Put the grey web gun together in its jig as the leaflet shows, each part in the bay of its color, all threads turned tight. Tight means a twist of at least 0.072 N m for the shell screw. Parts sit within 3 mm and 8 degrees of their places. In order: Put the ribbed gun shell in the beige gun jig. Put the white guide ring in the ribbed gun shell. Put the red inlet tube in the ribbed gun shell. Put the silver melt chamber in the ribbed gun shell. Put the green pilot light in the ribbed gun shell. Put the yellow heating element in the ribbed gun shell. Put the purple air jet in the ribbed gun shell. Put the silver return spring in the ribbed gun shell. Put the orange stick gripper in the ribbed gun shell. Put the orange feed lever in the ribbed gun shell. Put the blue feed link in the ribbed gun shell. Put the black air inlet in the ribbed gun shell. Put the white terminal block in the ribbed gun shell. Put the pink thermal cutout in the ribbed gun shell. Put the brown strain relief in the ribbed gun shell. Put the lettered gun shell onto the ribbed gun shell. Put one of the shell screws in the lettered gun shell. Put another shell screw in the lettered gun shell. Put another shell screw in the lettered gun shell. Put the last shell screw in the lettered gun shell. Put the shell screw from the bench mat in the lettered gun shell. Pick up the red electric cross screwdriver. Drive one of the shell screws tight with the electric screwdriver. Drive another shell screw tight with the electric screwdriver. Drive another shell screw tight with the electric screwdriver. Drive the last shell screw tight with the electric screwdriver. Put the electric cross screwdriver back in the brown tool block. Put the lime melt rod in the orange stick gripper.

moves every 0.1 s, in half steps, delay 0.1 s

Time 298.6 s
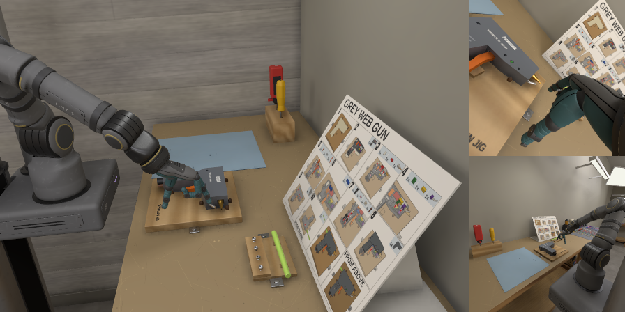C524 R463618441500600501599500511060t513489603i513589604m505537562e370536453

B470436499
B471438499
B472440500
B474444500
B476449500
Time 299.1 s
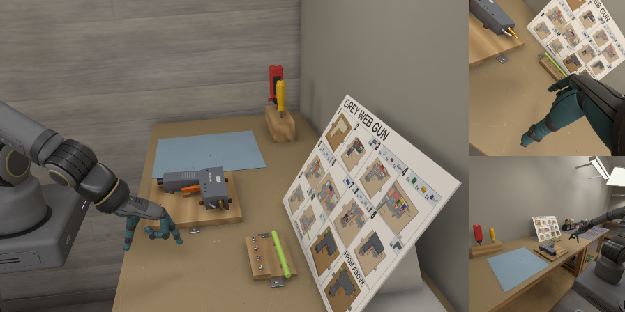C524 R451618406500600501599500511060t513489603i513589604m505537562e358536418

B479455500
B482462500
B486470499
B490478500
B494487500
